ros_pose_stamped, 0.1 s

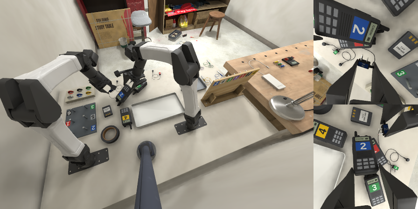R 380 3 925, 1 42 -91, 85 47 23, 59. L 400 115 907, 19 -12 -97, -50 84 -20, 36. Camera -95 -22 1430, 49 -17 -85, -33 -94 0
right_pose: {position: {x: 0.3805, y: 0.0026, z: 0.9252}, orientation: {x: -0.477, y: -0.852, z: -0.190, w: 0.103}}
right_gripper: {position: 0.0585}
left_pose: {position: {x: 0.3997, y: 0.1153, z: 0.9073}, orientation: {x: -0.270, y: 0.956, z: -0.085, w: 0.076}}
left_gripper: {position: 0.0355}

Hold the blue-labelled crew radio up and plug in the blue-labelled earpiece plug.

right_pose: {position: {x: 0.3804, y: 0.0026, z: 0.9252}, orientation: {x: -0.477, y: -0.852, z: -0.190, w: 0.103}}
right_gripper: {position: 0.0485}
left_pose: {position: {x: 0.4005, y: 0.1124, z: 0.9008}, orientation: {x: -0.265, y: 0.954, z: -0.118, w: 0.081}}
left_gripper: {position: 0.0255}
